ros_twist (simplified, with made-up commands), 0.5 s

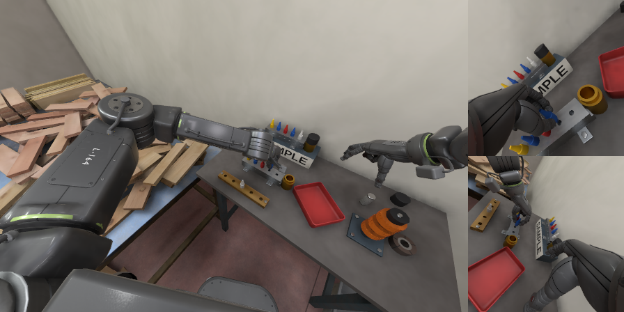R 446 -276 182, 0 0 -100, 85 53 0, 81, tips 13 -11 103, 20 89 104, 5 90 105, -9 33 56, -18 33 51. L 521 -57 69, 7 -3 -100, -88 46 -7, 9, tips 13 -29 104, 20 -52 105, 5 -50 105, -8 -35 48, -18 -35 43. Base. Camera 132 12 513, 67 12 -73, 17 -98 0

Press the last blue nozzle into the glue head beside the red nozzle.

right_twist: {linear: {x: 0.000, y: 0.000, z: 0.000}, angular: {x: 0.00, y: 0.00, z: 0.00}}
right_gripper: {position: 0.081}
right_thumb: {thumb_x: 0.000, thumb_y: 0.000, thumb_z: 0.000}
right_index: {index_x: 0.000, index_y: 0.000, index_z: 0.000}
right_middle: {middle_x: 0.000, middle_y: 0.000, middle_z: 0.000}
right_ring: {ring_x: 0.000, ring_y: 0.000, ring_z: 0.000}
right_little: {little_x: 0.000, little_y: 0.000, little_z: 0.000}
left_twist: {linear: {x: -0.001, y: 0.004, z: -0.016}, angular: {x: 0.00, y: 0.00, z: 0.00}}
left_gripper: {position: 0.000}
left_thumb: {thumb_x: 0.000, thumb_y: 0.000, thumb_z: 0.000}
left_index: {index_x: 0.000, index_y: 0.000, index_z: 0.000}
left_middle: {middle_x: 0.000, middle_y: 0.000, middle_z: 0.000}
left_ring: {ring_x: 0.000, ring_y: 0.000, ring_z: 0.000}
left_little: {little_x: 0.000, little_y: 0.000, little_z: 0.000}
cmd_vel: {linear: {x: 0.000, y: 0.000}, angular: {z: 0.000}}
